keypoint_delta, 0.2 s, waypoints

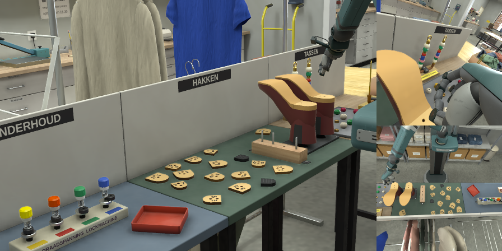R 496 387 1956, -28 95 15, 33 -5 94, 0, tips 18 39 104, 22 50 106, 6 44 66. Base. Camera 1440, -1 28 96, 100 4 0

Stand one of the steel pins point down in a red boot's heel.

R497500486498500493500500502t500498500i498503499m500500504
